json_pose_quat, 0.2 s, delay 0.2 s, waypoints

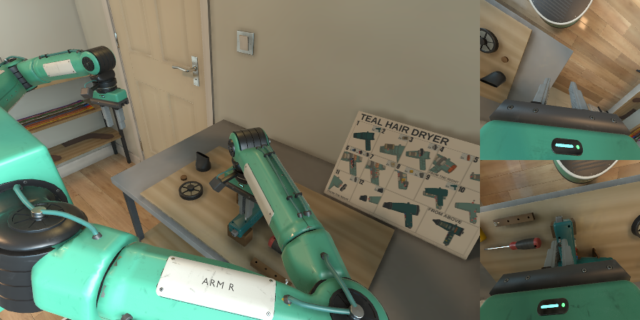R 474 -288 121, 0 0 -100, -1 100 0, 8. L 435 245 209, -1 -1 -100, -35 94 0, 40. Base. Camera 67 -594 651, 63 51 -58, 64 -77 2
{"right": {"position": [0.474, -0.288, 0.121], "rotation": [0.001, -0.005, 1.000, 0.002], "gripper": 0.008}, "left": {"position": [0.435, 0.245, 0.209], "rotation": [0.006, 0.176, -0.984, 0.002], "gripper": 0.040}, "base": [0.000, 0.000, 0.000]}

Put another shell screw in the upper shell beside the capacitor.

{"right": {"position": [0.475, -0.290, 0.114], "rotation": [-0.002, -0.005, 1.000, 0.010], "gripper": 0.007}, "left": {"position": [0.434, 0.245, 0.209], "gripper": 0.039}, "base": [0.000, 0.000, -0.001]}
